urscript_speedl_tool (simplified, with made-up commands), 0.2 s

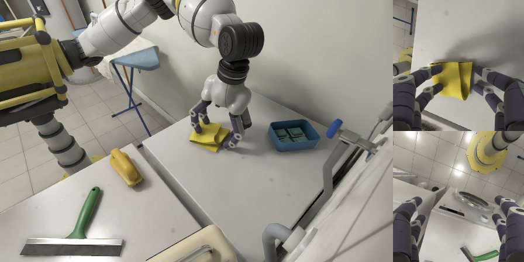R -719 432 275, 0 100 0, 48 0 88, 202, tips 30 -117 235, 29 116 235, -29 116 235, -29 -116 235. L 56 511 530, -14 99 8, 84 16 -52, 90, tips 29 58 234, 29 -58 235, -29 -58 234, -29 58 234. Camera 1396, -3 69 72, 100 4 0

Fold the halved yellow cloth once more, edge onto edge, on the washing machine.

right: speedl(in_tool([0.000, 0.000, 0.000, 0.00, 0.00, 0.00]), a=5)
right: rq_move(0)
right: set_thumb([0.000, 0.000, 0.000])
right: set_index([0.000, 0.000, 0.000])
right: set_middle([0.000, 0.000, 0.000])
right: set_ring([0.000, 0.000, 0.000])
left: speedl(in_tool([0.000, -0.001, -0.004, 0.00, 0.00, 0.00]), a=5)
left: rq_move(155)
left: set_thumb([0.000, -0.040, 0.000])
left: set_index([0.000, 0.045, 0.000])
left: set_middle([0.000, 0.045, -0.001])
left: set_ring([0.000, -0.043, 0.000])
